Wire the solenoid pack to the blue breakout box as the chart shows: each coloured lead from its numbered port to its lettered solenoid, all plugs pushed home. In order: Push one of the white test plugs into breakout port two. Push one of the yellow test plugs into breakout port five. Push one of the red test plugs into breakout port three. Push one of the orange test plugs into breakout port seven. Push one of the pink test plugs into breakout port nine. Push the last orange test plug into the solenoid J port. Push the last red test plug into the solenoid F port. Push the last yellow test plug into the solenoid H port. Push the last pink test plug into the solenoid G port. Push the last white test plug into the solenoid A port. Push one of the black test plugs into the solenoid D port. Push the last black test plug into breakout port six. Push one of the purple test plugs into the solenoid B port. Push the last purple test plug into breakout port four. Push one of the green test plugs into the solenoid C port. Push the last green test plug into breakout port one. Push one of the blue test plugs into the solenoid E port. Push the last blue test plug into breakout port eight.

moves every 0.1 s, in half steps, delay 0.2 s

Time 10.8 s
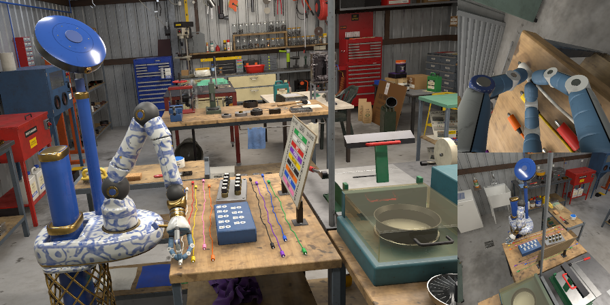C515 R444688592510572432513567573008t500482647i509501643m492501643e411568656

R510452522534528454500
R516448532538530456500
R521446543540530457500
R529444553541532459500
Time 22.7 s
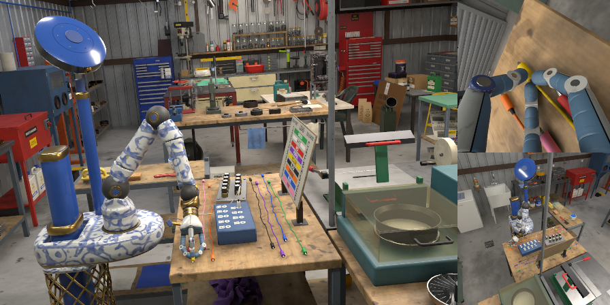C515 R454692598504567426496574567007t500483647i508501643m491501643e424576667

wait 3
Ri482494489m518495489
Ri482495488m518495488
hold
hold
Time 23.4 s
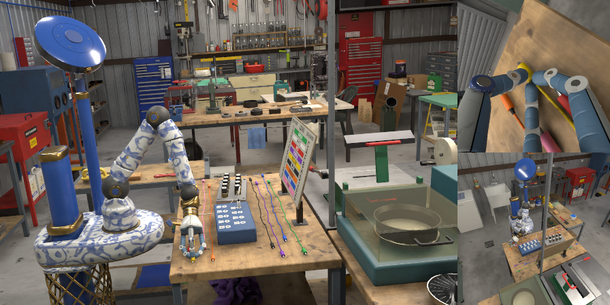C515 R454692598504567426496574567007t500483647i508501643m491501643e424576667

hold
Rm518496489
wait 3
R500488500508504489500
R500476500517510477500
R496468502526514468500
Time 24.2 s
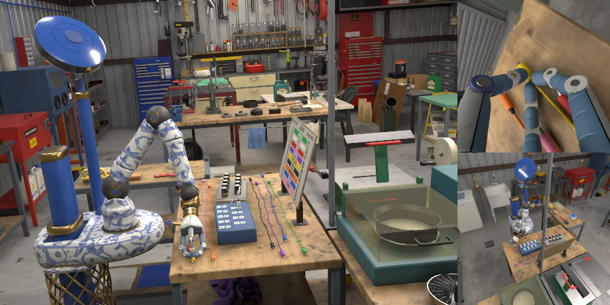C515 R454692598505568427497574568007t500482647i508501643m491501643e422575666

R498462505531518465500
R501454511538522461500
R502448517543526458500
R506446524546528459500
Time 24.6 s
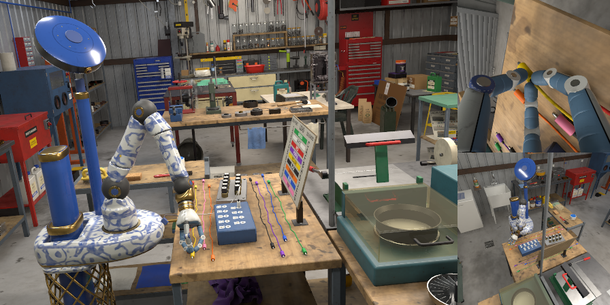C515 R454684599515579440523556580007t500482647i508501643m491501643e404565660

R509444529548526462500
R515446535545526466500
R516448541544524469500
R520446553548524471500
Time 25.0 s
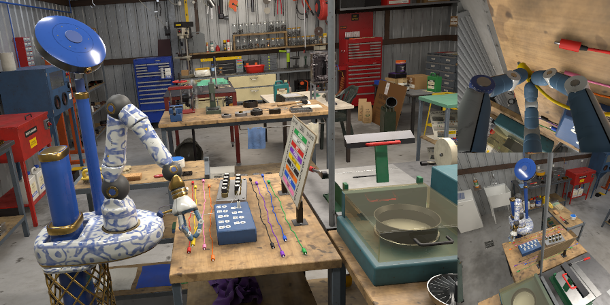C515 R456672605531588464552516584007t500482647i508500643m491501643e383560656

R527440565553526471500
R536438581556526474500e457500510
R541438591557526475500
R547444597555524479500
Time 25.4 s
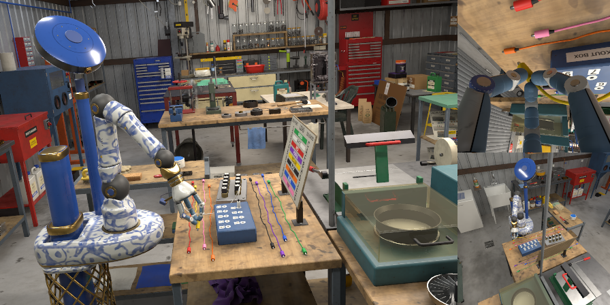C515 R462660618546588488567474570007t500482647i508500643m491501643e371559658

R552452602552520483500
R561474599548516487500
R565508590543512490500
R558540568530508492500
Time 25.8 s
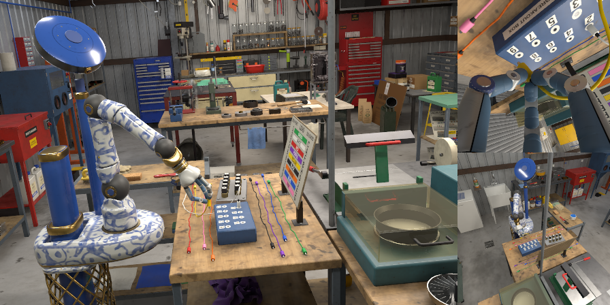C515 R473648639559580511571442540007t500482647i508500643m491501643e370559658

R537562539516504496500
R519566517
R508554507
R502536504
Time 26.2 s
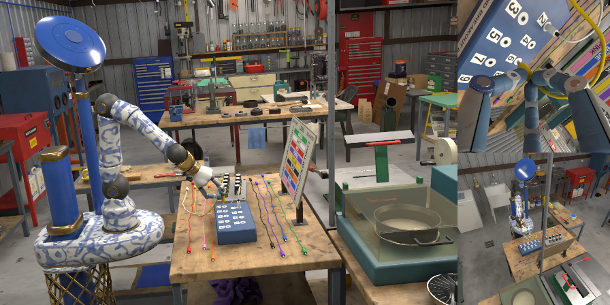C515 R484658651563575521571434525007t500482647i508500643m491501643e384560658

hold
R498502501501500497500
hold
hold
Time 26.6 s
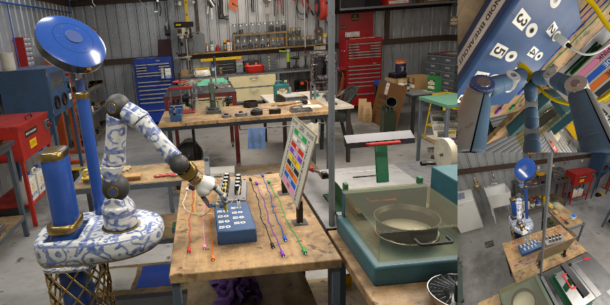C515 R484664652563575521570433525007t500482647i508500643m491501643e389561658

hold
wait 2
R499500503
hold
hold
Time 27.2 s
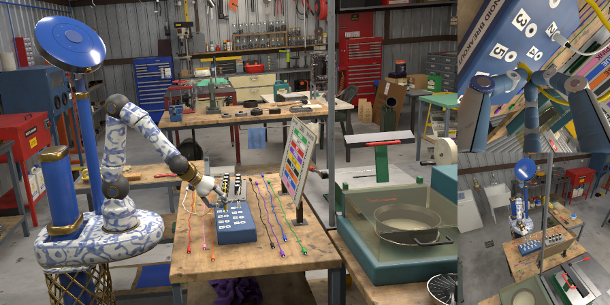C515 R484664652564574521570433524007t500482647i508500643m491501643e388561658

R500502500
R500508496502500504500
R501514493
R502516495499500503500
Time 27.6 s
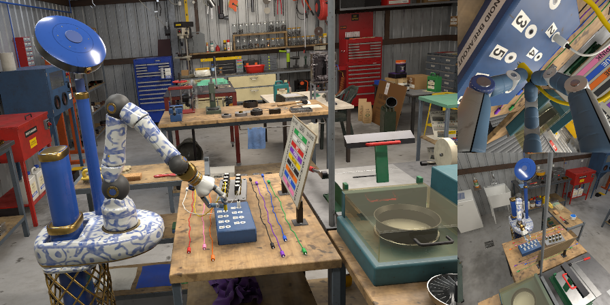C515 R484665652563574522570433524007t500482647i508500643m491501643e389561658

R501514497
R500512500
R500510500
R500508500
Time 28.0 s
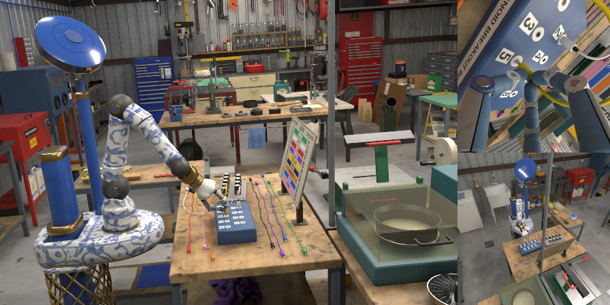C515 R484668651562575522571434524007t500482647i508500643m491501643e392561657

R498508501
hold
R500506500
hold
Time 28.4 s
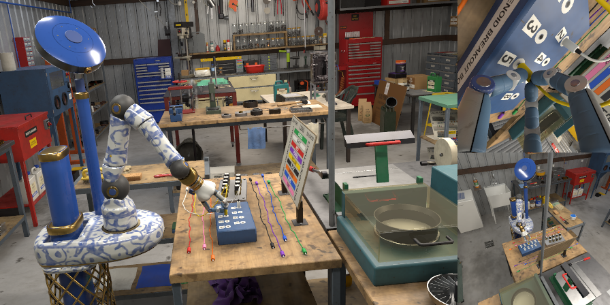C515 R484669651562575522571434524007t500482647i508500643m491501643e393562657

R500504500
hold
R500504500
R499510498
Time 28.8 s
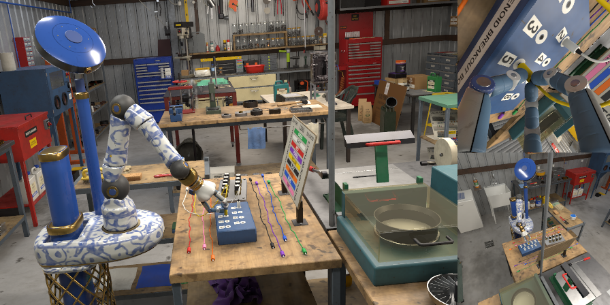C515 R484669651562575522571434524007t500482647i508501643m491501643e393562657

R499514498
R499518498
R499522498501500502500i482494488
R499522498
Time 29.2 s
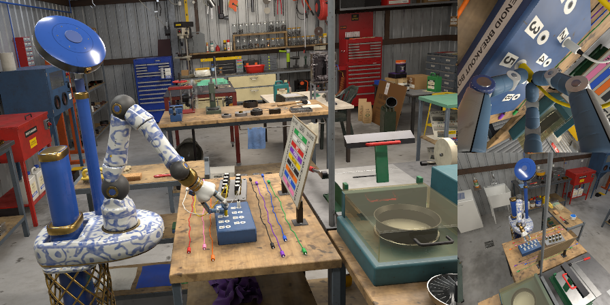C515 R484670651563575522571434524007t500483647i509503643m491503643e395562657

R497520499
R500520500i482492488
hold
hold
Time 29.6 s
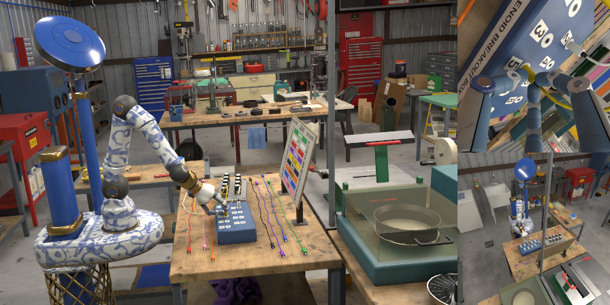C515 R483672650563574522570433524009t500483647i509506643m491506643e396562657

hold
R504502503i503501502m497501502
R505490504i508504504m491503504
R505488504i509505505m490505505
R501490502m491505504
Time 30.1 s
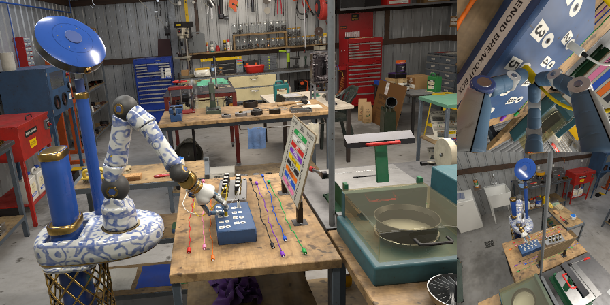C515 R484671651563575522571434524009t500483647i509505643m491505644e395562657

R488476495i502501501m498501501
R475454491498498501500i499499499m502499499
R461434487494496501500i498499499
R451426481486494503500
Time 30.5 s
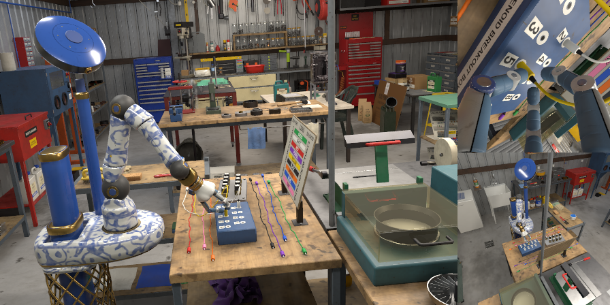C515 R482667650562575522571434524022t500483647i517509648m482510648e388561657

R444434476468488508500
R442446473450480514500
R452470472442476519500
R460492474439474522500
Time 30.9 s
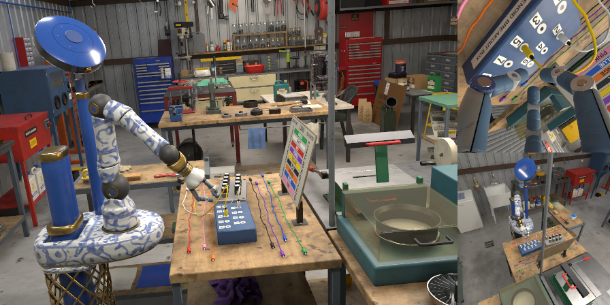C515 R471652646558580514571442541019t500483647i515509647m484509647e365560659

R468506479441472526500
R469514481443472529500
R473520481444472531500
R476526481445470533500
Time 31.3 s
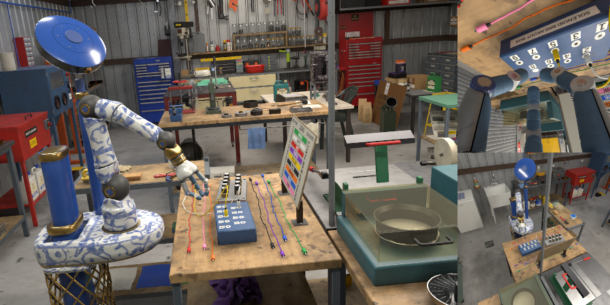C515 R462651641544589487565478573019t500483647i515509647m484509647e362560665

R476530481449472535500
R475534480451472539500
R477542479452472540500
R479548475453474542500
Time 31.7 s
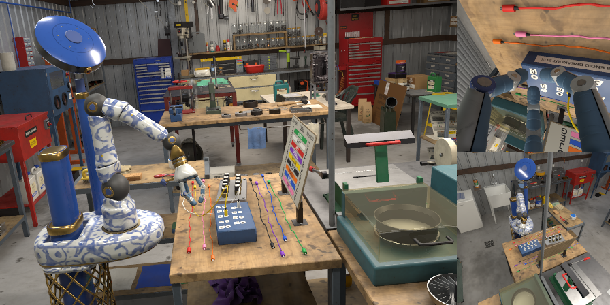C515 R455657636528588460547524585019t500483647i515509647m484509647e370560665

R480558472456476545500
R484566470460476543500
R487570468469482535500
R490570469478488526500
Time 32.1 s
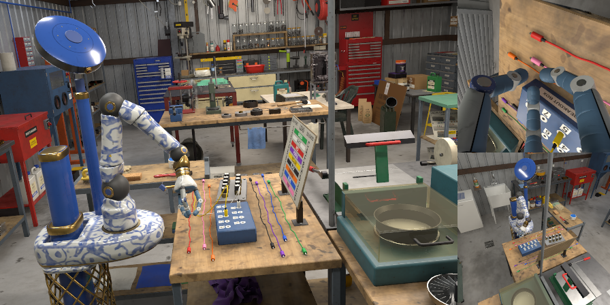C515 R450668630511576436515562577019t500483647i515509647m484509647e392561659

R494558473486492517500e587534470
R498542480
R498524488
R498508496500500500500
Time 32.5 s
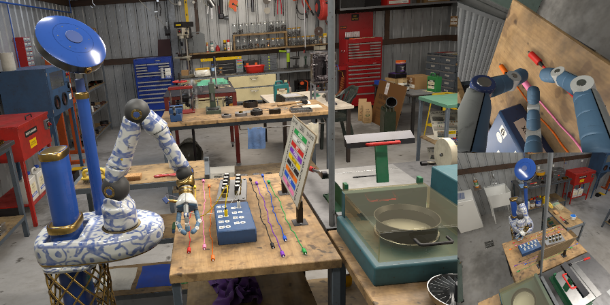C515 R448682623504567426497574567019t500483647i515509647m484509647e411568653

hold
hold
R500502496
R500506488
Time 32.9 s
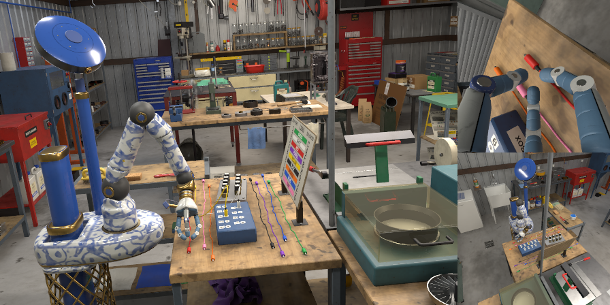C515 R448684622504567426497574567019t500483647i515509647m484509647e412569653

R499508482
R498512480498500501500
R498516480
R501520481
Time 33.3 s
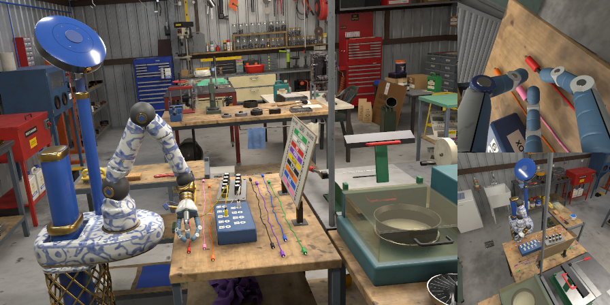C515 R448685619504567426497574567019t500483647i515509647m484509647e414570651

R501520486
R500518491
R500514496
R499510498
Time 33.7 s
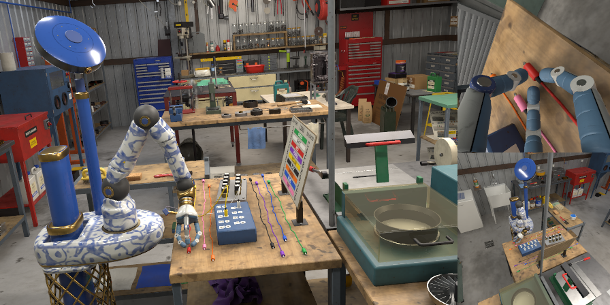C515 R448690615503567425497575566019t500483647i515509647m484509647e418572649

R500506500
Rm500503500
Ri500504501
Ri500505501m500505501
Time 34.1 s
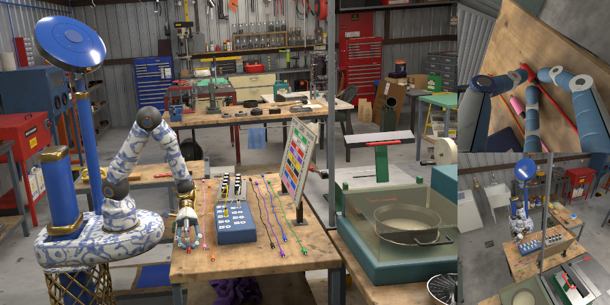C515 R448691615504566425497575566017t500483647i515506646m485506646e419573649

hold
R501506497i501506501m501505501
Ri501507501m501506501
R499508498
Ri500508502m500507502
Ri500509502m500508502
Ri500510503m500509502
R501506497i489497499m511497499
R501506497501500502500i482494491m518493490
Ri484494490m517494490
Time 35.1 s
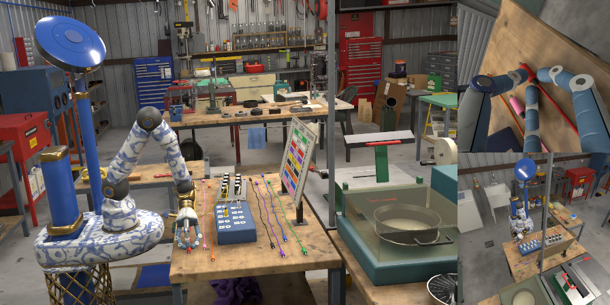C515 R448691615504566425497575566015t500483647i514505646m486505646e419573649

Ri490498493m511498493
Ri491501496
Rt500499500
Rm511499495
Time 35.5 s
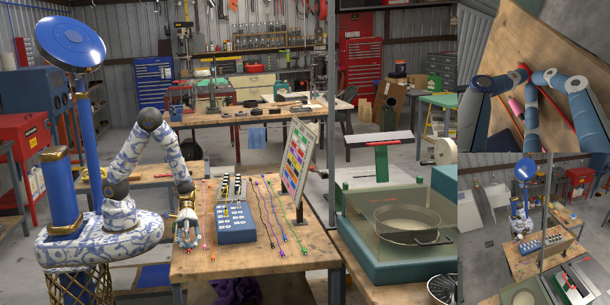C515 R448692615504567425496575567007t500483647i509501643m492501643e420574648

hold
Rm512498494
Ri489499495m513496493
Ri488498494m514496492
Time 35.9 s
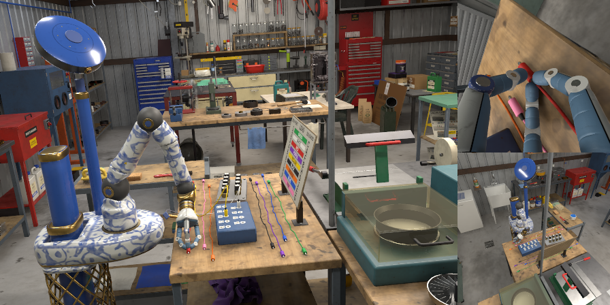C515 R448692615503567426496575567008t500482647i509502644m492502643e420574648

Rm515495491
hold
Ri489497495m511497494
Ri482495488m517495488
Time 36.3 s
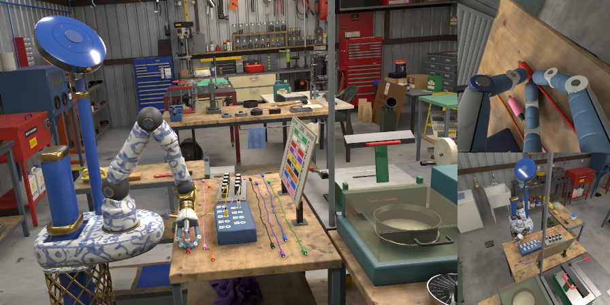C515 R448692615504567426496575567007t500482647i509501644m493500643e420574648

hold
Rm517496488
Rm517498490
Ri482498490
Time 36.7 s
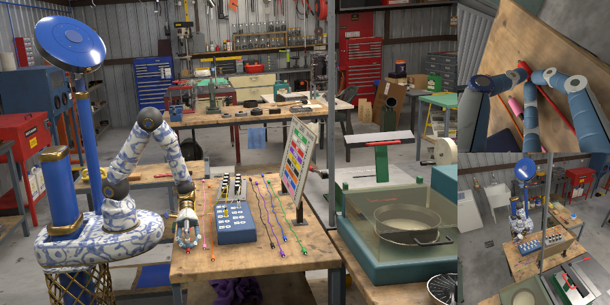C515 R448692615504567426496575567007t500482647i509500643m493499642e420574648

hold
hold
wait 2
R498490501508504489500
R498478501517510477500
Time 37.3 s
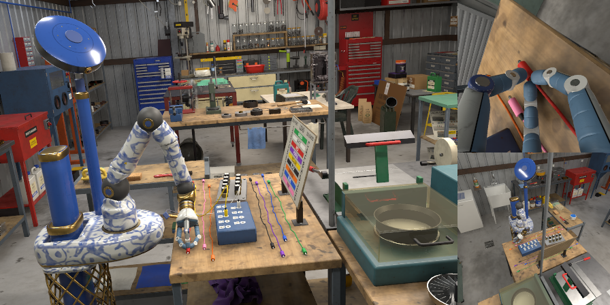C515 R448692615504567426496575567007t500481647i509500643m493499642e420574648

R498466501525514470500
R500460504531518465500
R500452509538522461500
R503448514542526461500
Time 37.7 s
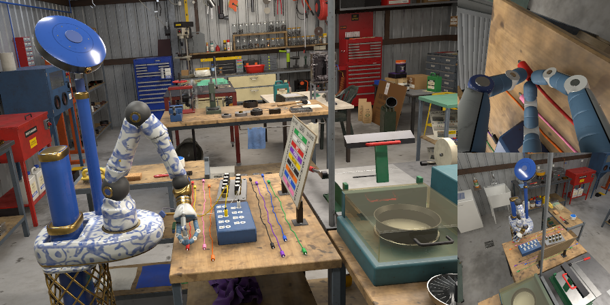C515 R448687616511575435515563576007t500481647i509500643m493499642e409568649

R510446522545528461500
R515444528546528463500
R519440535548528462500
R527440545549528464500
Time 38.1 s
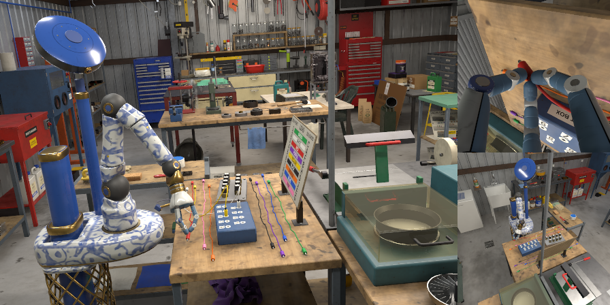C515 R451674621526588460549523584007t500481647i509500643m493499642e379559660

R534438554552530469500
R540436565555528472500
R549436576556528474500
R555440586555526476500
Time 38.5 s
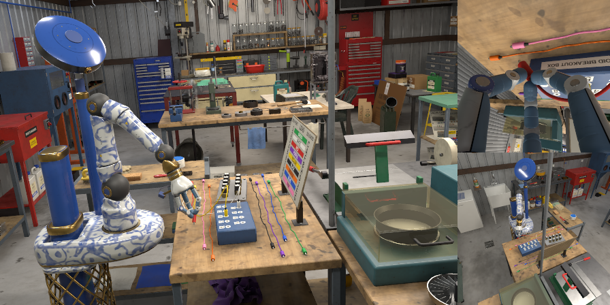C515 R457662631541589482566485573007t500482647i509500643m493499642e369560665

R561448590552522483500
R566460591550520486500
R571490584543516487500
R570522573535512490500
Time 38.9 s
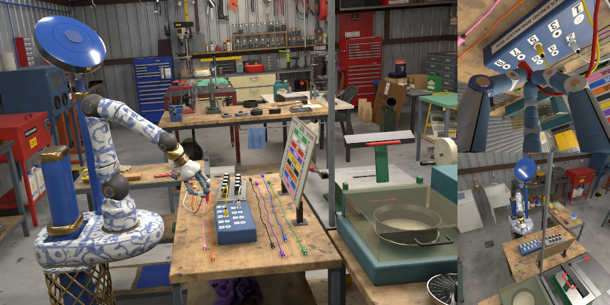C515 R472648652555583508574447542007t500482647i509500643m493499642e365560663

R553550551524506494500
R531566526511502496500
R513560511
R503546505
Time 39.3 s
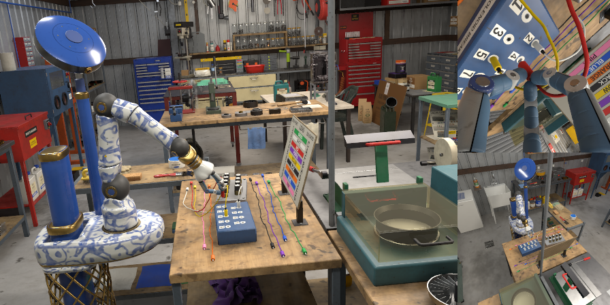C515 R484657663560578518573437527007t500482647i509500643m493499642e380560660

R499526503
hold
hold
hold
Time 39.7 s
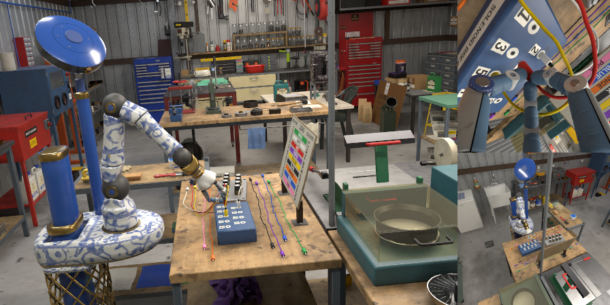C515 R484663664560578518573437527006t500482647i508500643m493499642e385560659

hold
hold
hold
hold
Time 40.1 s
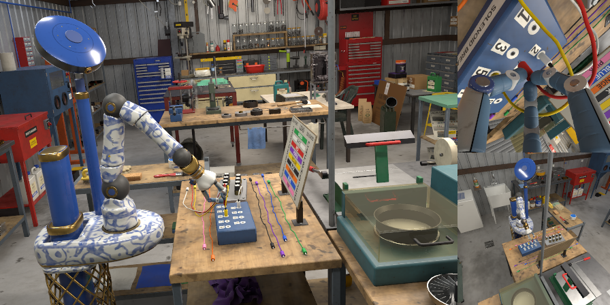C515 R484663664560578519573437527006t500482647i508500643m493499642e385560659

hold
R500510500
R497518499
R497518499
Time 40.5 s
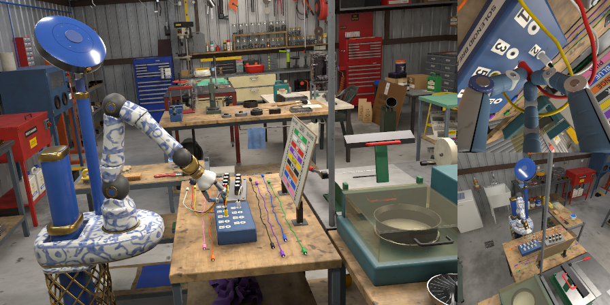C515 R484664664560578519573437527006t500482647i508500643m493499642e386560659

R499514498
R500512500
R500510500
R500508500
